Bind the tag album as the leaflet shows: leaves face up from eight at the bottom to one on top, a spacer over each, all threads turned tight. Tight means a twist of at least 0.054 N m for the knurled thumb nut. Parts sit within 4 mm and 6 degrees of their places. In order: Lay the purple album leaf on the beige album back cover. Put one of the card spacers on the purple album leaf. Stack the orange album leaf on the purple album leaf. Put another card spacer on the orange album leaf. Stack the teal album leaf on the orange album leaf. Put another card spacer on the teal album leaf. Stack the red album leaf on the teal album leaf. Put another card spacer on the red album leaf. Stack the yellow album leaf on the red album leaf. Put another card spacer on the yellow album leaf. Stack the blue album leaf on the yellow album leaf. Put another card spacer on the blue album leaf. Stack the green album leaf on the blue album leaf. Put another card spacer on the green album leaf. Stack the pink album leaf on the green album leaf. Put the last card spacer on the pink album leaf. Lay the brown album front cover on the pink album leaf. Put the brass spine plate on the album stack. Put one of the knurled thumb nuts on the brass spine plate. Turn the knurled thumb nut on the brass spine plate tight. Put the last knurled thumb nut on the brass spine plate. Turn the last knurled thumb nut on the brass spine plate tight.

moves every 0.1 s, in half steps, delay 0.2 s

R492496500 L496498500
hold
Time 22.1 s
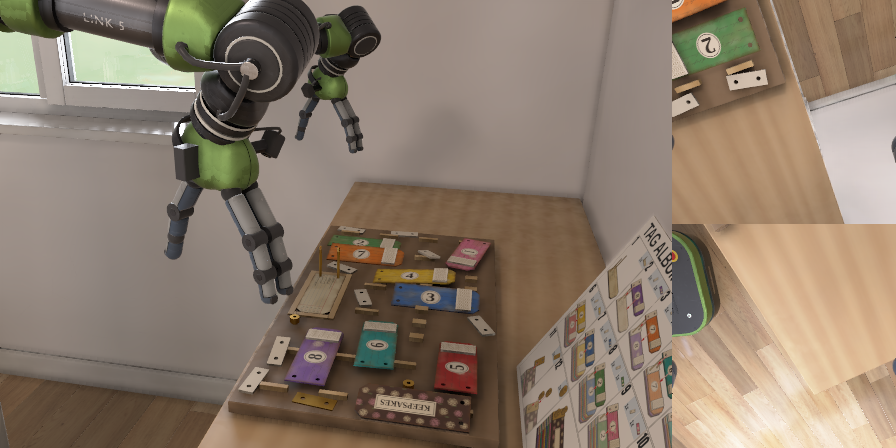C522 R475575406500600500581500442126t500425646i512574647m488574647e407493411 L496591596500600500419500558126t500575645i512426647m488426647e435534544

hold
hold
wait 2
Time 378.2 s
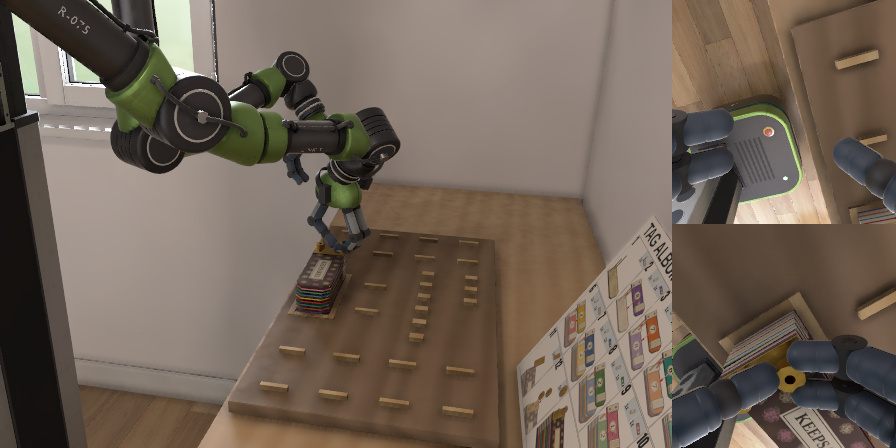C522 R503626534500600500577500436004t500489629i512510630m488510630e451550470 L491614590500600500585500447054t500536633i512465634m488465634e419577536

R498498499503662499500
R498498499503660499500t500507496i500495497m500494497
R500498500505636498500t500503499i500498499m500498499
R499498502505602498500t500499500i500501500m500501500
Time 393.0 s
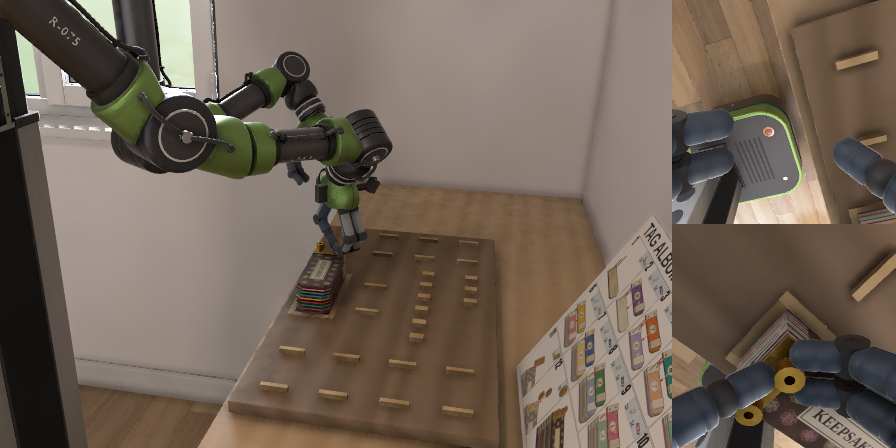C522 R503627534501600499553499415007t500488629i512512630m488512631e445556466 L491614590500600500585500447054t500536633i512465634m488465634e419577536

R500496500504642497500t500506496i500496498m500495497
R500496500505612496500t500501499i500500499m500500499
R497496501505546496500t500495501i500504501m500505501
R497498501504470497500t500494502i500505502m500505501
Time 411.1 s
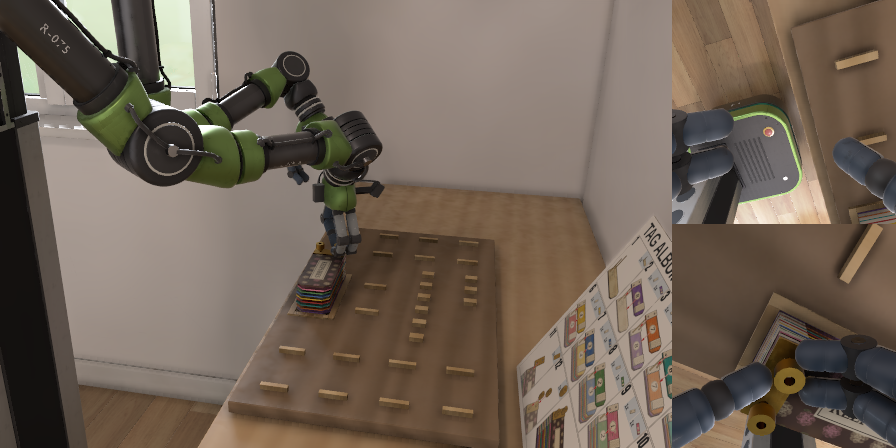C522 R503627533501600498547498412011t500486629i512514630m488514631e444557465 L491614590500600500585500447054t500536633i512465634m488465634e419577536

R498496499501582503500t500504496i500496497m500496497
R500496500500632500500t500508494i500493496m500493496
R500496500500654500500t500509494i500493496m500492496
R500496500503658499500t500509495m500492496
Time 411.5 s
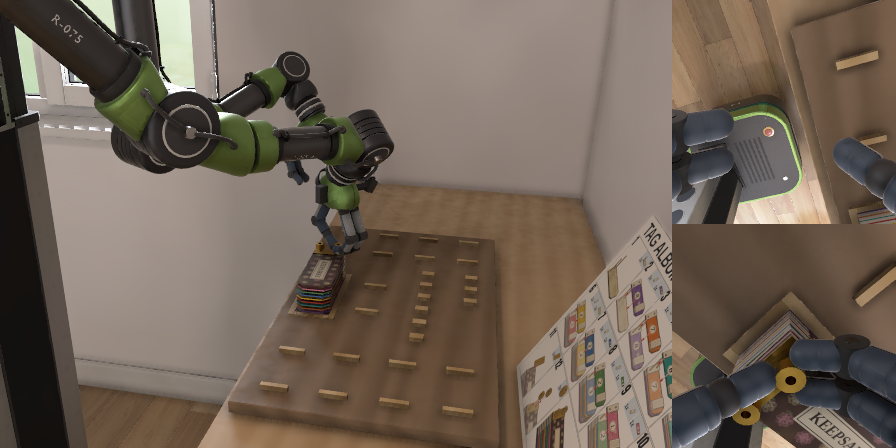C522 R503627534500600499560499420007t500488629i512511631m488512631e447554467 L491614590500600500585500447054t500536633i512465634m488465634e419577536

R500496500504652497500t500506497i500496498m500495498
R499496502504628497500t500501499i500499499m500499499
R499496502505598496500t500499500i500501500m500501500
R499496502504560497500t500497500i500503500m500503500
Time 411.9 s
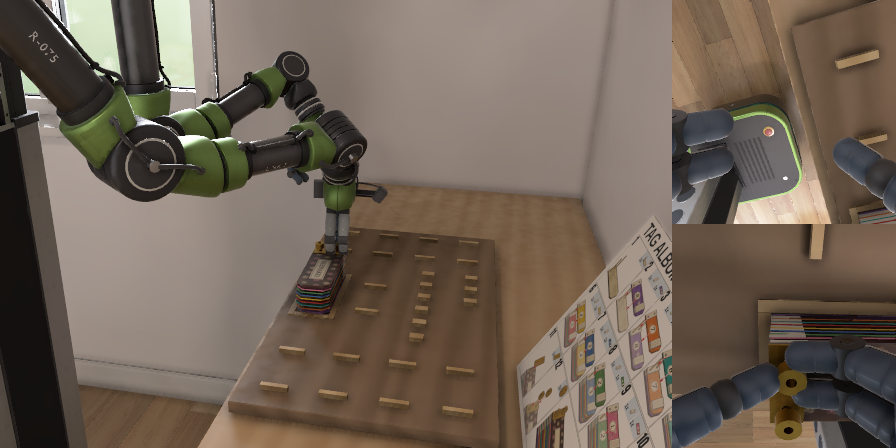C522 R504627533499600498484498401003t500490628i512509630m488511630e436563461 L490614590500600500585500447054t500536633i512465634m488465634e419577536

R499496502502532496500t500497500i500504500m500503500
hold
hold
hold
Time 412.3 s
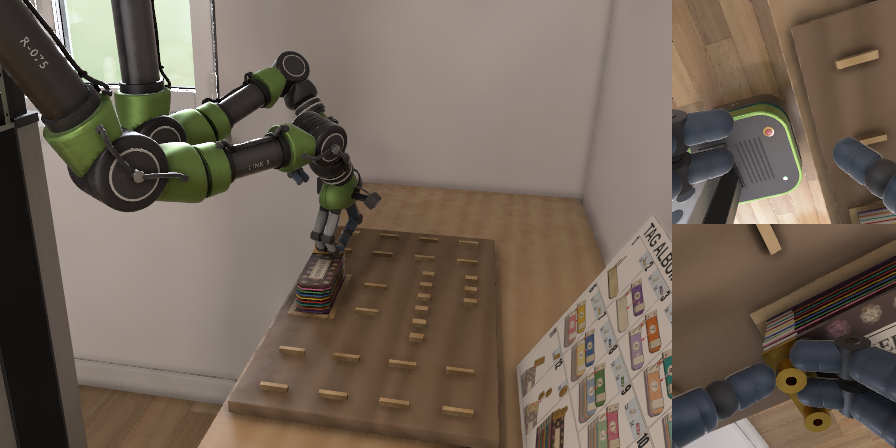C522 R504627534499600500445500417010t500487628i512513630m488514631e431566460 L491614590500600500585500447054t500536633i512465634m488465634e419577536

hold
R497500496500456500500
R495500497500414500500
R495498497500374500500
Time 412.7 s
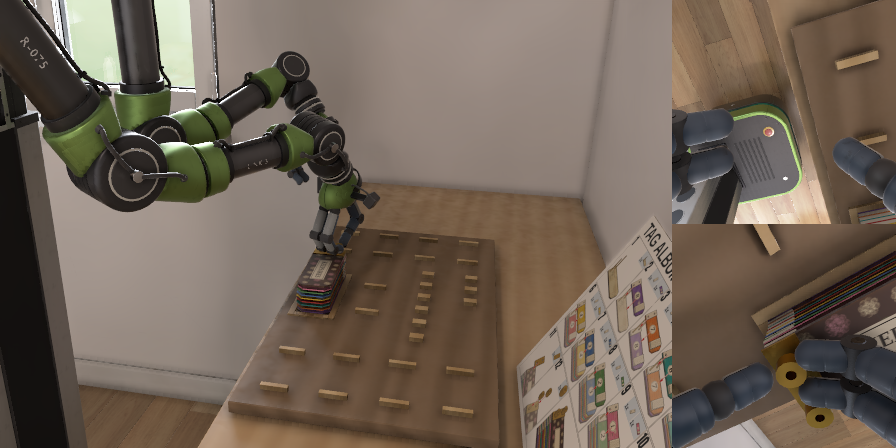C522 R504627534500600500443500418012t500486628i512514630m488515631e431566460 L491614590500600500585500447054t500536633i512465634m488465634e419577536

R496498500502352501500t500499500i500501500
R497496501504340502500
R497496501504336502500t500500501i500499501m500498500
R496494500505354503500t500504501i500496501m500495500
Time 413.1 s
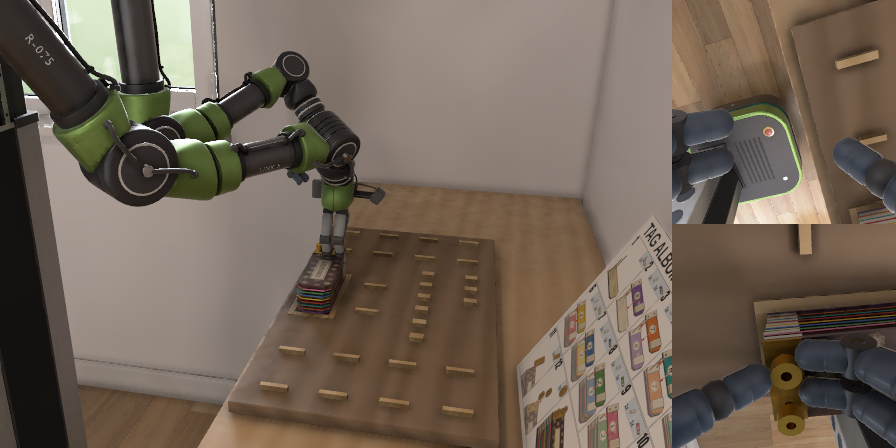C522 R503627533500600498493498400013t500485629i512514630m488515631e436563461 L490614590500600500585500447054t500536633i512465634m488465634e419577536

R493494501504384502500i500495500
R494494499503456504500t500505500i500495500m500495500
R497496501502540501500t500501499i500499499m500499499
R500496500500608500500t500504497i500497498m500496497
